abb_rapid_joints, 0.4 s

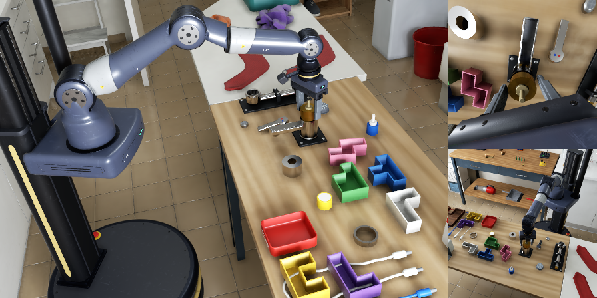R joints -15 72 29 0 79 -32, 700 177 899, 0 0 -100, -74 68 0, 63. Torso joints 519. Camera 778 -1106 1750, -22 77 -60, 98 19 -10
MoveAbsJ [-15.5,72.0,28.6,-0.2,79.3,-31.8], vmax, fine, tool0;
g_MoveTo 63.0;
Set_torso [519.1];

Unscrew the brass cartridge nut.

MoveAbsJ [-15.3,71.7,29.2,0.1,78.6,19.5], vmax, fine, tool0;
